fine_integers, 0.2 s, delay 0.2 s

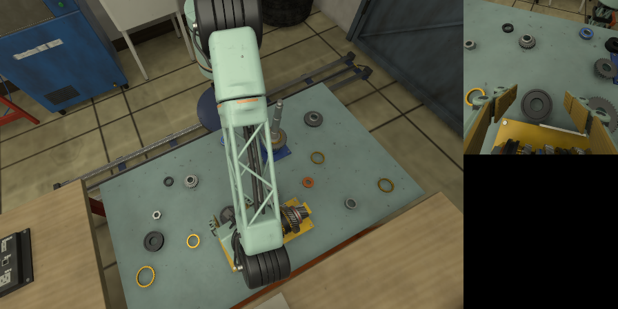R 831 -361 828, -54 -3 -84, -8 100 2, 102. Camera 1006 -376 1618, -42 14 -90, 45 89 -7
83122,-36070,82814,1123,-25694,107,10178

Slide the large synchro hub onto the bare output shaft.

83250,-36379,82079,1103,-25773,318,10177
